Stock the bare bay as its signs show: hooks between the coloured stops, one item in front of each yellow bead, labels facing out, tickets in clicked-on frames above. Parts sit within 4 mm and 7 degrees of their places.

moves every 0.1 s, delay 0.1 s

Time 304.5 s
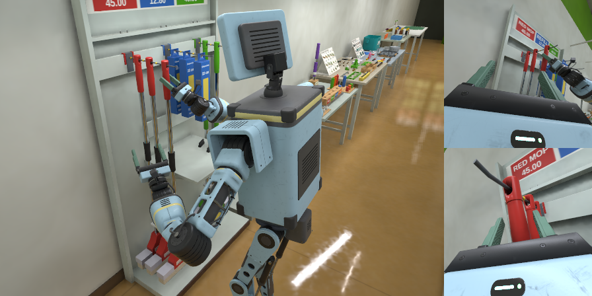C528 R433601618423440521526500597060e536661647 L426646526463440571589500546091e478666418

R531515485500503500500
R529518479500505500500e508516496
R525521476501507501500
R518517480501506501500
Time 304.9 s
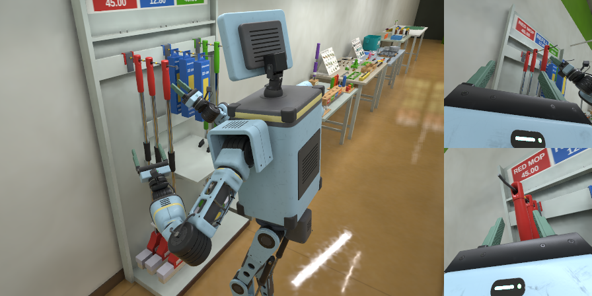C528 R446608612423441524530500596060e542667647 L426646526463440571589500546091e478666418

R513512486500505500500
R507506492
hold
hold
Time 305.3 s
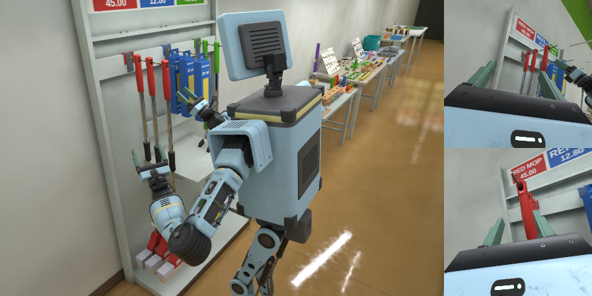C528 R452614605425440529536500593060e542673643 L426646526463440571589500546091e478666418

hold
hold
hold
hold
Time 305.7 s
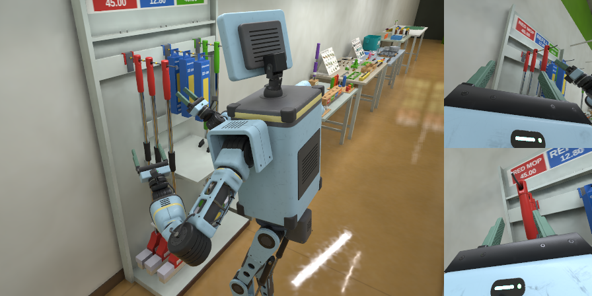C528 R452614605425440529536500593060e542673643 L426646526463440571589500546091e478666418

R499500501
hold
hold
hold
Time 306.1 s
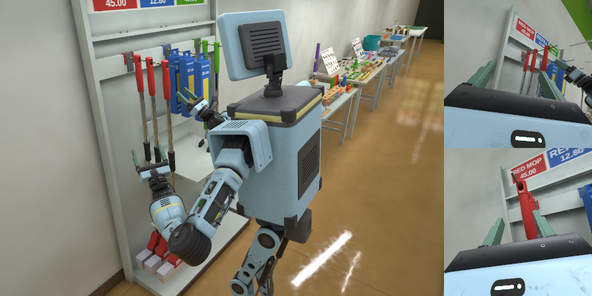C528 R452614605425440529536500593060e542673643 L426646526463440571589500546091e478666418

hold
hold
B500498500
B500497500
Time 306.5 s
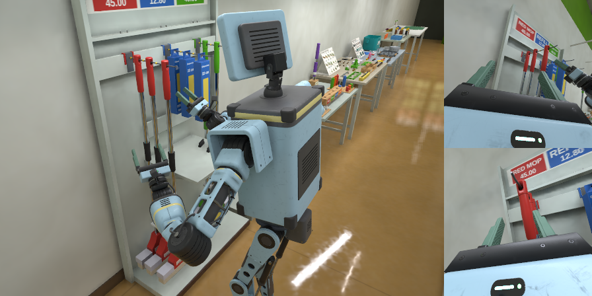C528 R452614605425440529536500593060e542673643 L426646526463440571589500546091e478666418

B500495500
B500494500
B500492500
B499490500
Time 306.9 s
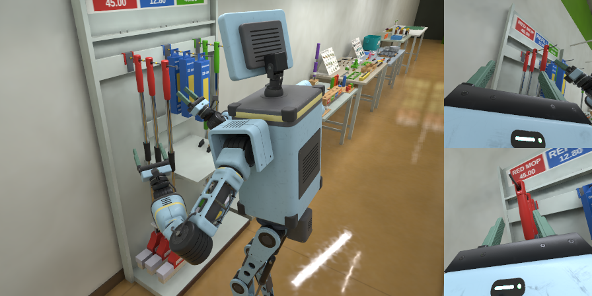C528 R453614607425440529536500593060e543673645 L427646528463440571589500546091e479666420

B499489500
B500488500
B500486500
B499484500
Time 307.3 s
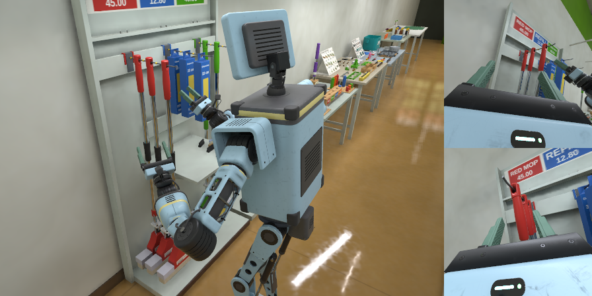C528 R456614611425440529536500593060e546673649 L430646532463440571589500546091e481666423

B499483500
B499482500
B500480500
B500479500
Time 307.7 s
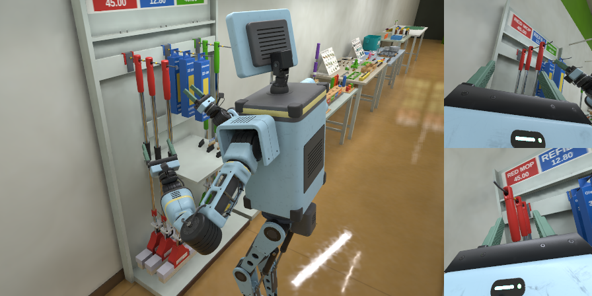C528 R460614617425440529536500593060e550673655 L434646538463440571589500546091e486666429

B499477501
B499476501
B499475500
B499473500
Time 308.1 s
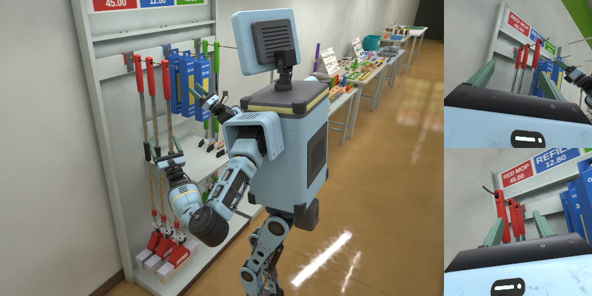C528 R464614624425440529536500593060e555673663 L439646545463440571589500546091e491666437

B499472500
B499471500
B499470500
B499469500
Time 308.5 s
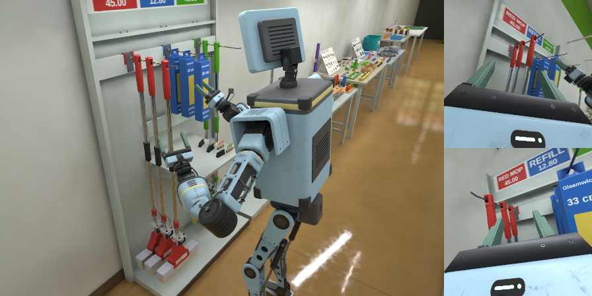C528 R472614635425440529536500593060e562673673 L447646556463440571589500546091e498666447

R500500500 B499468500
B499467500
B499466500
B498465500
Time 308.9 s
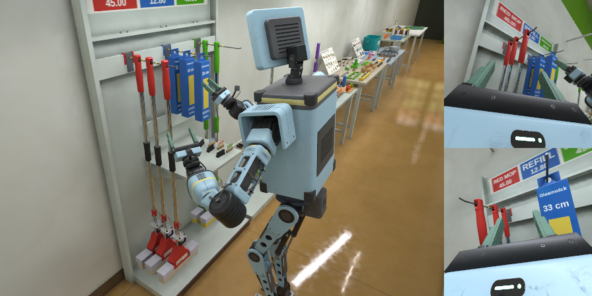C528 R480614646425440529536500593060e570673684 L455646567463440571589500546091e506666459

B498464501
B499464501
B499463500
B499462500
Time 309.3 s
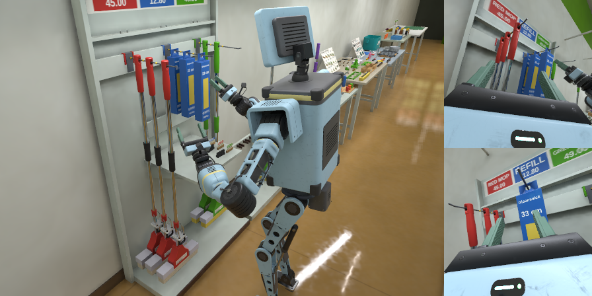C528 R489614659425440529536500593060e579673697 L464646580463440571589500546091e515666472

B499462500
B499461500
B498461500
B498460500
